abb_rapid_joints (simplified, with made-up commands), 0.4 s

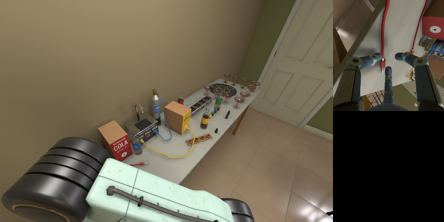R joints -48 47 119 105 -47 8, 366 186 39, 44 -50 -75, 19 -76 62, 35, tips 0 -26 146, 22 13 146, -22 13 147. Torso joints 306. Base. Head -38 38. Camera 38 157 771, 62 -49 -62, -62 -79 0
MoveAbsJ [-47.8,47.1,119.1,105.3,-47.4,7.9], v10, fine, tool0;
g_MoveTo 35.4;
Set_thumb [0.0,-25.8,146.3];
Set_index [22.1,13.0,146.1];
Set_middle [-22.3,12.7,146.6];
Set_torso [306.2];
Set_base [0.0,0.0,0.0];
Set_head [-38.1,38.1];

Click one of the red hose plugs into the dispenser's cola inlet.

MoveAbsJ [-40.6,39.9,128.6,85.7,-30.3,-5.1], v200, fine, tool0;
g_MoveTo 35.3;
Set_index [22.1,13.1,146.0];
Set_middle [-22.3,12.5,146.4];
Set_base [0.1,0.0,0.0];
